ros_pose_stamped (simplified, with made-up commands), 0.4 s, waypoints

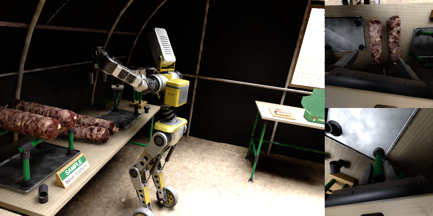R 580 -143 140, 0 0 -100, 54 84 0, 32. L 375 304 384, 0 0 -100, 0 100 0, 110. Base. Camera -734 1470 732, 44 -85 -30, -87 -49 11
right_pose: {position: {x: 0.5800, y: -0.1430, z: 0.1398}, orientation: {x: -0.284, y: -0.959, z: -0.001, w: 0.001}}
right_gripper: {position: 0.0325}
left_pose: {position: {x: 0.3754, y: 0.3041, z: 0.3841}, orientation: {x: -0.001, y: 1.000, z: 0.000, w: 0.000}}
left_gripper: {position: 0.1100}
base: {forward: 0.0000, left: 0.0000, turn_left: 0.000}

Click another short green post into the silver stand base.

right_pose: {position: {x: 0.5799, y: -0.1431, z: 0.1418}, orientation: {x: -0.284, y: -0.959, z: -0.001, w: 0.001}}
right_gripper: {position: 0.0488}
left_pose: {position: {x: 0.3757, y: 0.3040, z: 0.3846}, orientation: {x: 0.000, y: 1.000, z: 0.000, w: 0.000}}
base: {forward: -0.0001, left: 0.0000, turn_left: 0.000}
